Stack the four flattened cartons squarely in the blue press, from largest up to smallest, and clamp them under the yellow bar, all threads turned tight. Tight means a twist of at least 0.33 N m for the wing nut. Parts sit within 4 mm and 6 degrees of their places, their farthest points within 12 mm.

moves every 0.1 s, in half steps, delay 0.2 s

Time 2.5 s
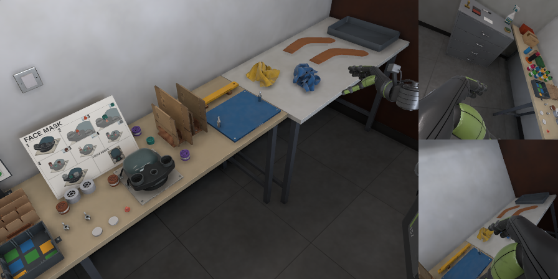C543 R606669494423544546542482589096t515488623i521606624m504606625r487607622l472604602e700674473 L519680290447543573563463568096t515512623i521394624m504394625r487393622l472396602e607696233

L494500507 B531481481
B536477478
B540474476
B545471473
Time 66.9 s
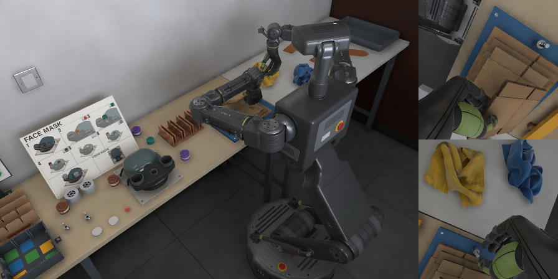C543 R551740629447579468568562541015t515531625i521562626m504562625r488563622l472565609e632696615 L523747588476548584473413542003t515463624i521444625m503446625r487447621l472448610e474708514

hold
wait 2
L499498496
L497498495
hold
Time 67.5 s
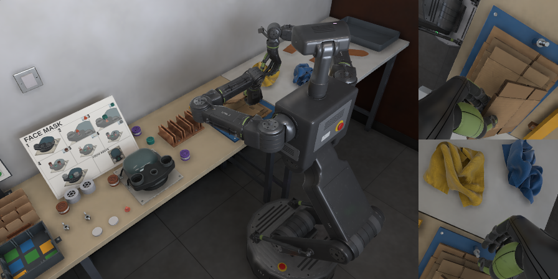C543 R551740629447579468568561541015t515531625i521562626m504562625r488563622l472565609e632696615 L524747588476548584474413542003t515463624i521444625m503446625r487447621l472448610e475708514

hold
Lt498482494m501508496
hold
R494498492 L501502496
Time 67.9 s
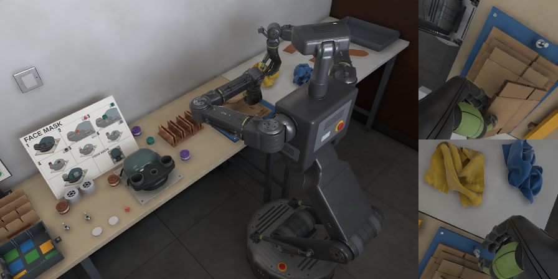C543 R551740629447579468568561541015t515531625i521562626m504562625r488563622l472565609e632697615 L523747588476548584474413542003t515463624i521444625m503446625r487447621l472448610e474708514

R483502486 L501512496502500500500
R463506473e470496504 L498524498502500502500
R441510460e450496505 L497534497
R427512451e436496504 L498536498502500502500
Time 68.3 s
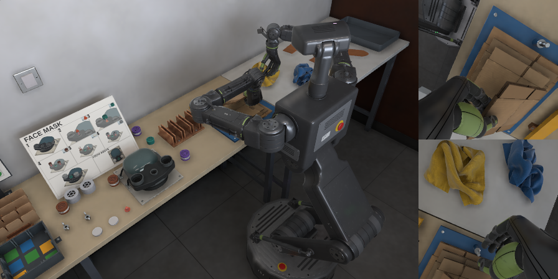C543 R549740628447579468568562541015t515531625i521562626m504562625r488563622l472565609e631697615 L524748588476548585474413542003t515464625i521445625m504446625r487447621l472448610e474708514

R422514447 L498530498501500504500
R422514447 L501518496t499491497i500506498m501504498
R424518448 Lt500501500i500501500m500501500r500500501
R429526449 L500500498498500502500t500502500i500498500m500498500r500498500l500498500
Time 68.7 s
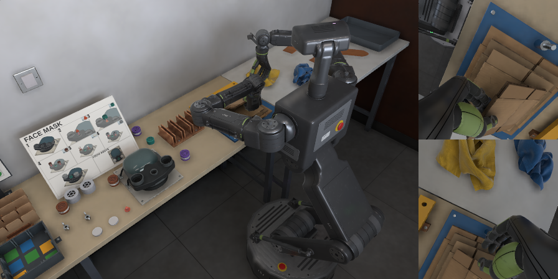C543 R535744619447579468568561541015t515531625i521562626m504562625r488563622l472565609e618696616 L523756588475547585476412541003t515464625i521445625m504446625r487447621l472448610e475712514

R441536454 L500498498496500501500t500504500i500496500m500496500r500495500l500495500
R452544460 L503500497494500501500t500506500i500491500m500490500r500491499l500488500
R459550464 L503502497493500503500r500491500
R468548470 L505512495491502504500t500503500
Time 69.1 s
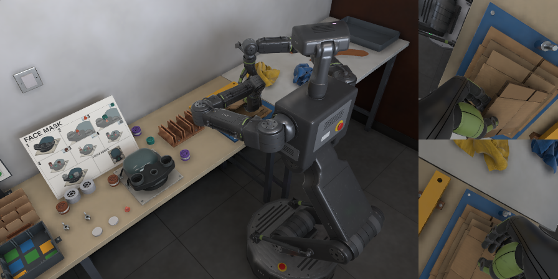C543 R519750608447579468568561541015t515531625i521562626m504562625r488563622l472565609e603699614 L523757588475548584477413543009t515467625i521442625m504444625r487445621l472446609e475712514

R476540478 L508524492488502506500t500500499r500497501l501495500
R487532485e485512495 L508528492488500506500
R495524493e490504498 L506522493491500504500l500498500
R500516498e497506497 L505512497
